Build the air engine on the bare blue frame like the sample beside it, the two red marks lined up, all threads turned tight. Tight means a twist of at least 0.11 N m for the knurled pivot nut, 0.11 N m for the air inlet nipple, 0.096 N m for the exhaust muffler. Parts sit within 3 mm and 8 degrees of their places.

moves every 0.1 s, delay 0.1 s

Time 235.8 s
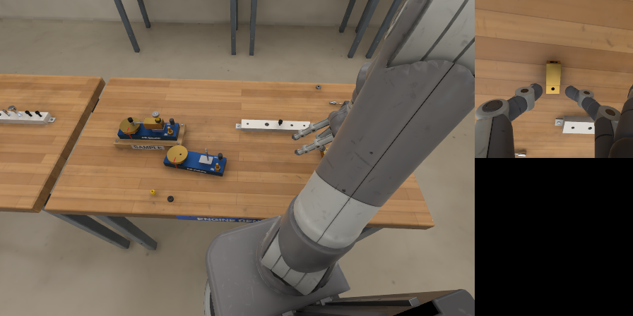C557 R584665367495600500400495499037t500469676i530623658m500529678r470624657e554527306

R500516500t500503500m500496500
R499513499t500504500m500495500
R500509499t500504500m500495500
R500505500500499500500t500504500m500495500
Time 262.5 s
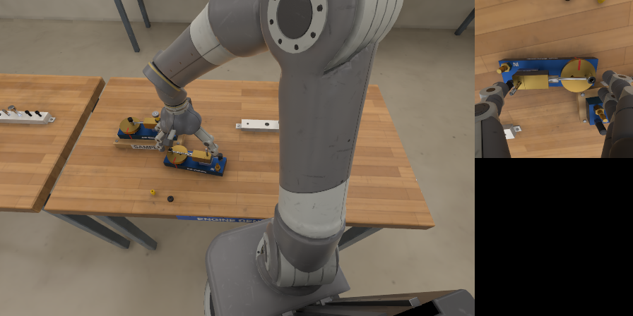C557 R464658363500600500404500528151t500412676i530586678m500586678r470625657e524528313

R500514500t500501500
R500507500t500505502i500497501m500498501r500499501
R500502500t500504500i500497500m500497500r500501500
Rt500504501i500497501m500497501r500499501
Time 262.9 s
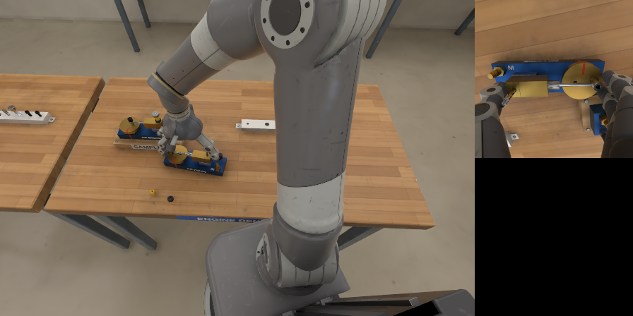C557 R464662363500600500404500528145t500415676i530584679m500584679r470625656e523529316

Rt500511503i500492502m500492502r500494505
Rt500519505i500486504m500486504r500492507
Rt500521505i500485504m500485504r500493506
Rt500520503i500488502m500488502r500494504
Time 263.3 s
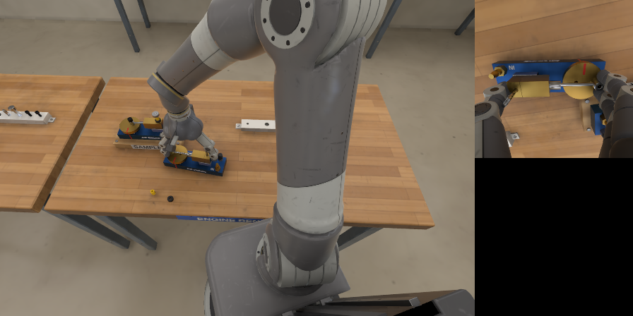C557 R464662363500600500404500528134t500420678i530576681m500577681r470616665e523529316

Rt500517502i500491501m500491501r500494504
Rt500515502i500494501m500493501r500495503
Rt500510502i500497501m500497501r500492505
Rt500508501i500498500m500498500r500492505
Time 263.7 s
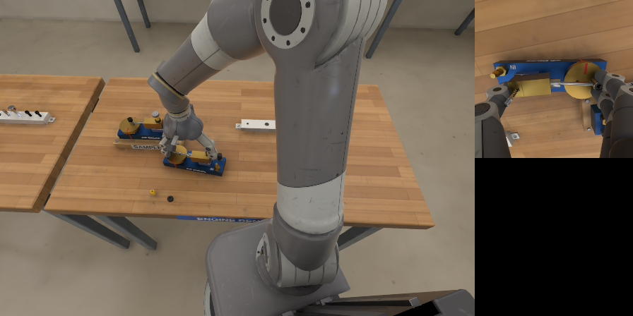C557 R464662363500600500404501528131t500421678i530576681m500576681r470607671e523529316

Rm500498500r500493504
R499500500t500515502i500492501m500492501
R500500500t500518503i500490502m500490502r500497501
R500500500t500520502i500486501m500486501r500497501
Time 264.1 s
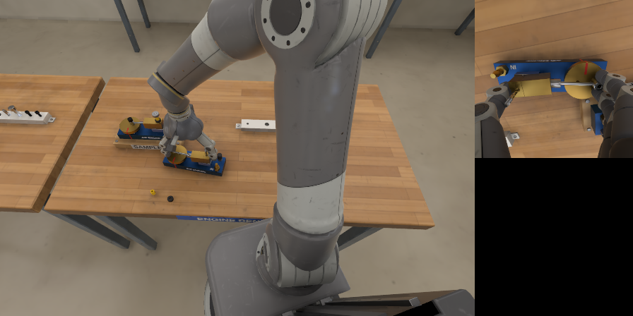C557 R465662363500600500404500528130t500423677i530576680m500576680r470600674e523529315

Ri500487501m500487501r500497501
Rt500521502i500486501m500486501r500496502
Rr500496502
Rt500517502i500489501m500491501r500494502
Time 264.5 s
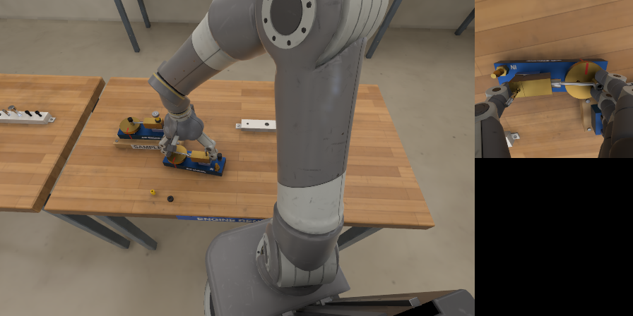C557 R465662363500600500404500528126t500423677i530575680m500573680r470597676e524529315

R500500500t500518502i500488502m500490502r500496501
R501500499t500517502i500489502m500491501r500496501
R502500499500501500500t500518502i500488502m500490502r500499500
R503500499t500516502i500488502m500491502r500498501
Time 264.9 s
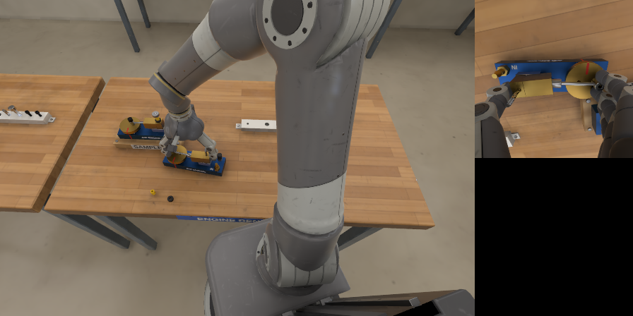C557 R465662363500600500404500528125t500425677i530576679m500574680r470591677e524529315

Rt500517502i500487502m500489502r500501500
R502500500t500514502i500489502m500490502r500499501
R503500500t500515502i500489502m500490501r500501500
R503500500500501500500t500512502i500491502m500492501r500498501
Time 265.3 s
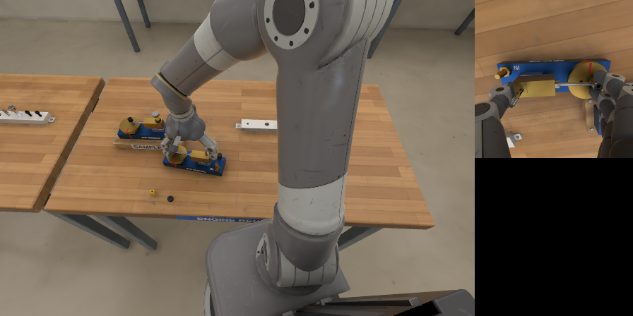C557 R467662362500600500404500529118t500430678i530572680m500571681r470592678e524528314

R503500500t500513501i500491501m500492501r500501500
R502500500t500510501i500493501m500494501r500499500
R502500499t500511501i500492501m500493501r500501500
R503500499t500509501i500493501m500494501r500499500
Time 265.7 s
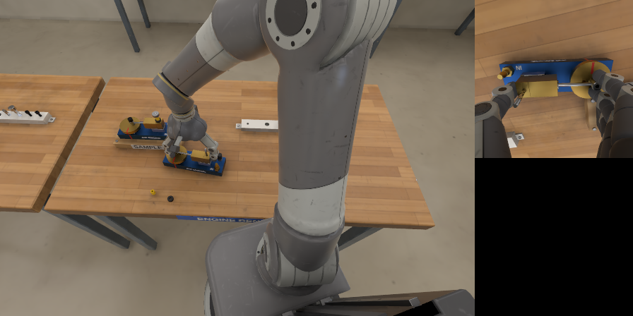C557 R468662362500600500404500529114t500433679i530571680m500570681r470592678e525528314

R503500500t500510501i500492501m500493501r500501500
R502500500t500511500i500490501m500491501r500501499
Rt500514499i500486500m500487500r500502499
R501500500t500514499m500487500r500502499
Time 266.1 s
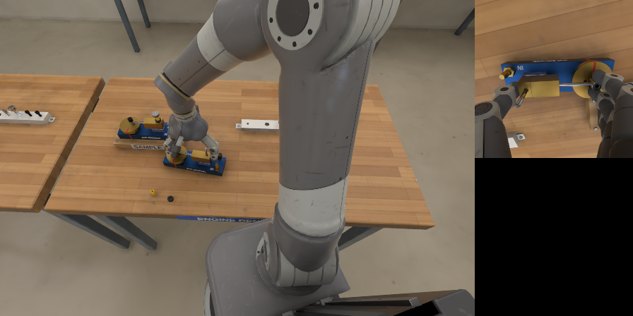C557 R468662362500600500404500530109t500436679i530569680m500568681r470592677e525528313

Rt500514499i500487500m500487500
Rt500515499i500487500m500488500
Rt500515499i500487500m500488500
Rr500502499
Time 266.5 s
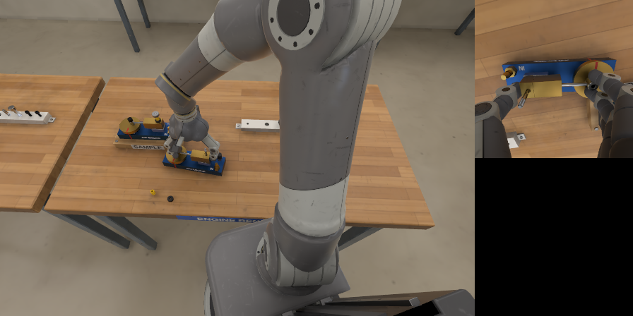C557 R469662362500600500404500530099t500439678i530562680m500562680r470593677e525528313

Rt500508499i500494500m500495500r500509496
Rt500495499i500503499m500504499r500517491
Rt500488498i500509498m500510498r500522487
R500499500500501500500t500487498i500510498m500510498r500519487
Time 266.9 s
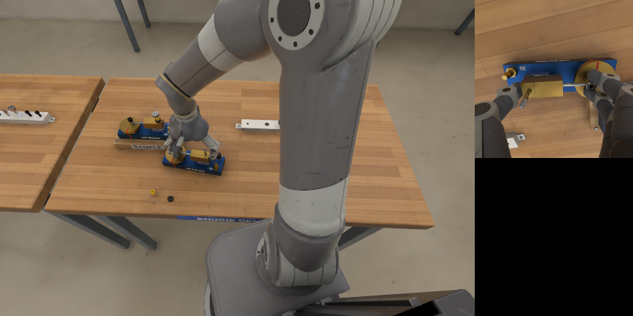C557 R468662362500600500404500529105t500436677i530564679m500565679r470609669e525528313

Rt500489499i500509499m500509499r500515488
Rt500495499m500504499r500510492
Ri500501500m500501500
Ri500499500m500499500
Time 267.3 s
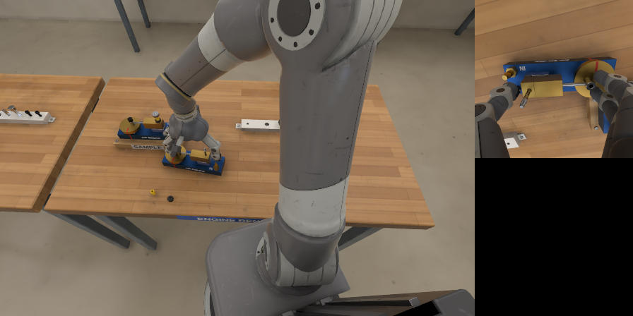C557 R468662362500600500405500530121t500427676i530572678m500572678r470625657e525528313

hold
R500500500500499500500
hold
hold
R500499500500501500500
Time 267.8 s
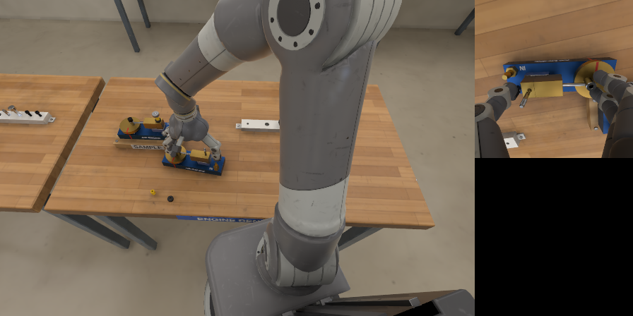C557 R468662362500600500404500529121t500427676i530571678m500572678r470625657e525528313

R500495499
R500490499
R500485500
R500483500
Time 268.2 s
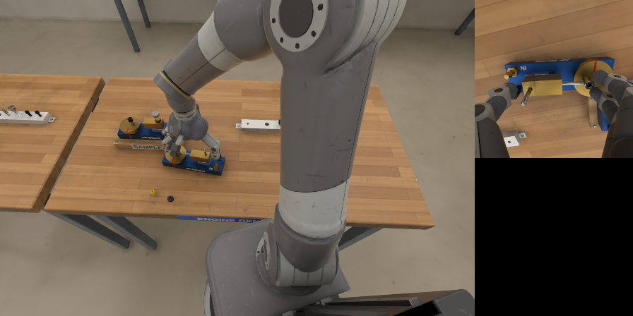C557 R468658362500600500405500530121t500427676i530571678m500571678r470625657e526527310

R500489500
hold
R500500501
hold
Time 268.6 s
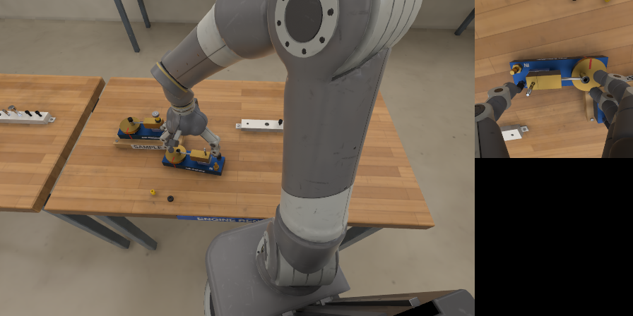C557 R468655362500600500405500530121t500427676i530571678m500571678r470625657e526526308

hold
Rt500497501i500508500m500502501
Rt500490502i500523496m500509501
Rt500488502i500540488m500515500
Rt500486500i500539484m500515499
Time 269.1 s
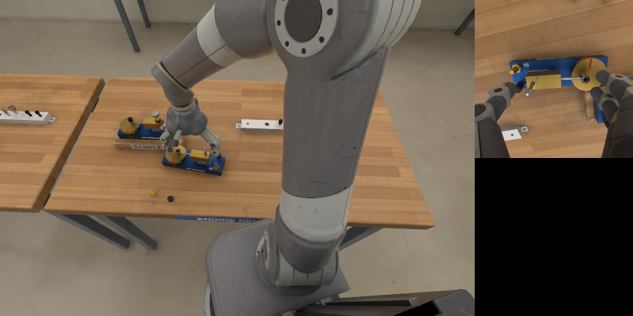C557 R468655362500600500405500530133t500421677i530586676m500578679r470625657e526526308

Rt500491500i500526486m500510499
Rt500493499i500512492
Rt500496499i500508494
Ri500506495
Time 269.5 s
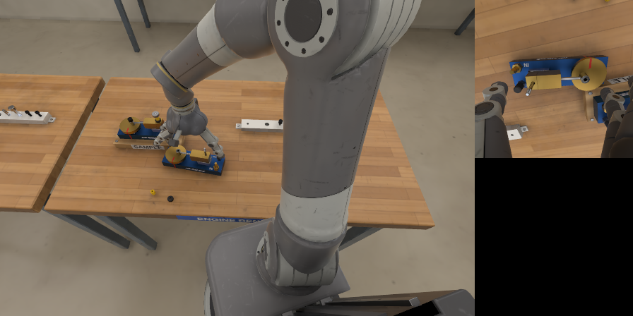C557 R468655362500600500405500530152t500409677i530619661m500591678r470625657e526526308

hold
R500497500
R500493500
R500491500
